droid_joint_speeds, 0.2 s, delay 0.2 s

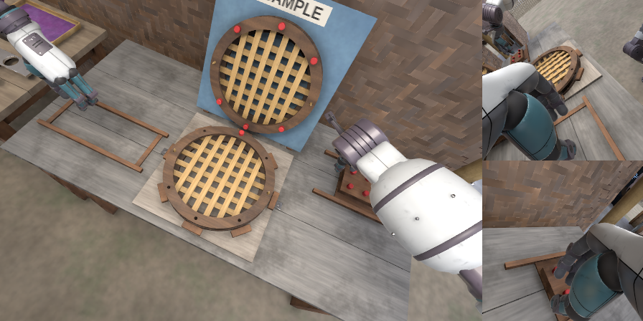R joints 150 47 -116 100 66 -85 103, 844 -310 124, 4 0 -100, 66 -75 3, 25, tips 21 35 153, 33 81 154, 9 81 154. L joints 150 74 -103 91 134 -89 -75, 655 444 201, 1 -3 -100, 8 100 -2, 42, tips 21 -26 153, 29 -89 154, 6 -89 155. Torso joints 277. Base. Camera 386 -57 729, 48 7 -87, 37 -92 13

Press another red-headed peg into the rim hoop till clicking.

[-0.04, 0.21, -0.02, -0.33, 0.05, 0.49, -0.86, 0.78, 0.000, 0.000, 0.000, 0.000, 0.000, 0.000, 0.000, 0.000, 0.000, 0.01, -0.01, 0.00, 0.00, 0.00, 0.00, 0.01, 0.64, 0.000, 0.000, 0.000, 0.000, 0.000, 0.000, 0.000, 0.000, 0.000, -0.004, 0.000, 0.000, 0.00]
